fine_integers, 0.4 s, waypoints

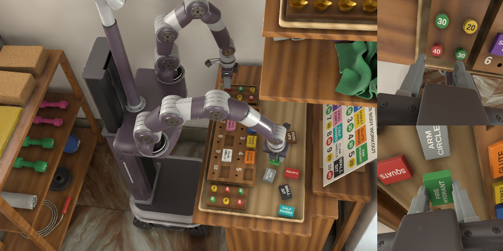R 554 -120 851, 4 17 -98, -97 23 0, 39. L 311 256 873, -1 -1 -100, 0 -100 1, 47. Base. Camera 514 -1093 2443, -18 56 -81, 98 17 -10
55371,-11951,85115,-18561,23558,1627,3872,31144,25637,87282,31330,-18,-99,4671,0,0,0

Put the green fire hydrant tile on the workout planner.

47281,-17314,85062,-20638,21992,1851,2892,31179,25679,87341,31340,-17,-85,4671,-18,6,1
